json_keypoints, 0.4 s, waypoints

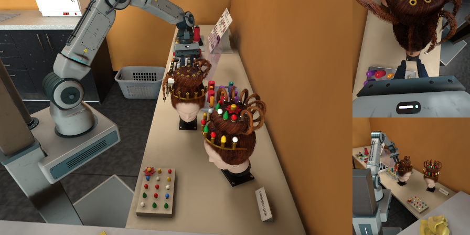R 567 -156 201, -33 -37 -87, -75 66 1, 28. Base. Camera -176 -779 674, 57 55 -61, 68 -74 -2
{"arm": {"points": [607.1, -111.5, 304.9, 585.4, -172.1, 200.8, 549.1, -140.5, 201.1]}, "base": [0.0, 0.0, 0.000]}

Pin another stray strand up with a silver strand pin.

{"arm": {"points": [603.7, -132.6, 261.2, 572.2, -188.9, 157.1, 542.0, -151.3, 157.1]}}
